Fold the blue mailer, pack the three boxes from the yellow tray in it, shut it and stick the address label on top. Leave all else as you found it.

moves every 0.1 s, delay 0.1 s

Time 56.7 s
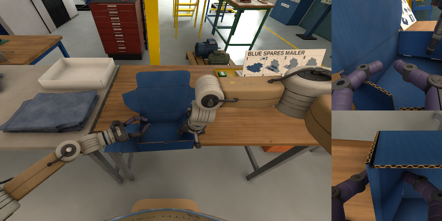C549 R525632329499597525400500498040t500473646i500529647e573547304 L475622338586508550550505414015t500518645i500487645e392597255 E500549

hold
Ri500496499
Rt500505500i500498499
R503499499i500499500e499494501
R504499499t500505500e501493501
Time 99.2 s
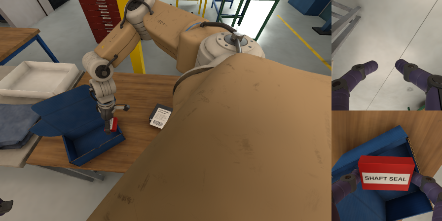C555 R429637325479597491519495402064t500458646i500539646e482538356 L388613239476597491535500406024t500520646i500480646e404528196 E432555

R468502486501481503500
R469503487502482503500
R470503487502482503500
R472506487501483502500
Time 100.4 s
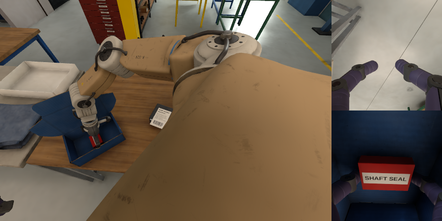C555 R408661316479597485558499419064t500458646i500539646e465556335 L388613240476597491535500406024t500520646i500480646e405528197 E432555

R501500500
hold
hold
Rt500505500i500492500
Rt500501500i500499500
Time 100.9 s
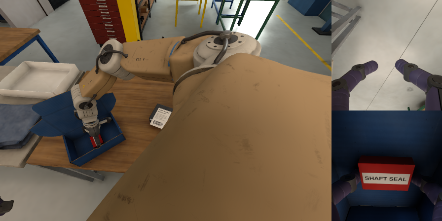C555 R408663317479597485558500419064t500458646i500539646e465558334 L388613240476597491535500406024t500520646i500480646e404528197 E432555

Rt500498500i500502500
Rt500496500i500504500
Rt500496500i500504500
hold
Rt500499500i500503500
Rt500501500
R502493499t500501500i500501500
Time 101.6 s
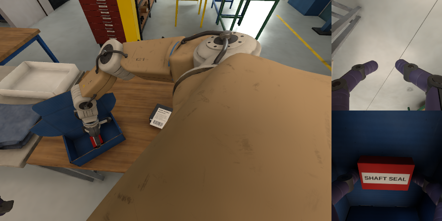C555 R408663317479597485558500419074t500453646i500544646e465557334 L388613240476597491535500406024t500520646i500480646e404528197 E432555

R502481499
R501468499i500501500
R502460499
R503463500
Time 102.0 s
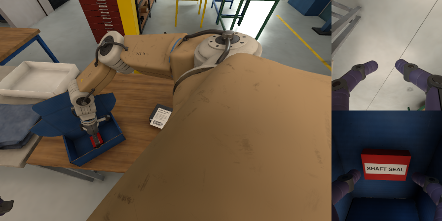C555 R408653317478596485558500419074t500454646i500545646e466549339 L388613240476597491535500406024t500520646i500480646e404528197 E432555

R502478500e505493507
Re506512503
R502499499e505520501
Re506520500
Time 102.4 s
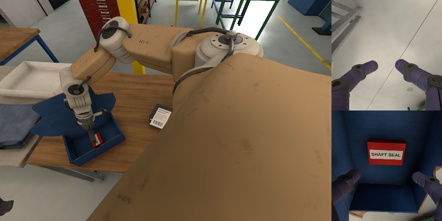C555 R409646317479596485558500419075t500454646i500545646e469550343 L388613240476597491535500406024t500520646i500480646e404528197 E432555

R501498499e505520498
Re504520496
Re504521495
Re504520494
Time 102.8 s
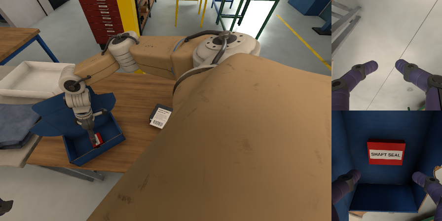C555 R409645317479597485558500419075t500454646i500545646e472559342 L388613240476597491535500406024t500520646i500480646e404528197 E432555

Re503519492
R509494503501502500500t500502500i500496500
R523487509502503501500t500506500i500490500
R535484517502505501500t500502500i500496500
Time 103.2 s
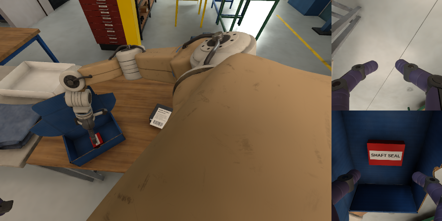C555 R412644318478597486557501418072t500455646i500544646e478564346 L388613240476597491535500406024t500520646i500480646e405528197 E432555

R544488521502506501500i500502500
R548491523503506501500t500498500e542503526
R548492523503506500500
R547492523503507500500
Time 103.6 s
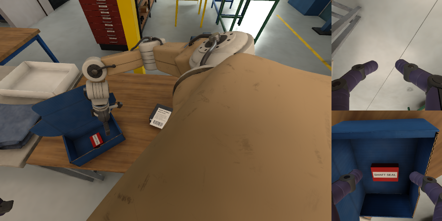C555 R427640327476597491550505414069t500456646i500542647e491564355 L388613239476597491535500406024t500520646i500480646e404528197 E432555

R548492523503507500500
R547493524502506501500
R547495526501506501500
R546496530500505502500
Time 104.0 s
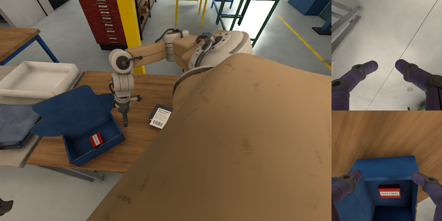C555 R450637339473596499540510409071t500456646i500544646e517559365 L387613239476597491535500406024t500520646i500480646e404528196 E432555

R544498532498505503500
R542499534497505504500
R540499534497504504500
R540499534497504504500
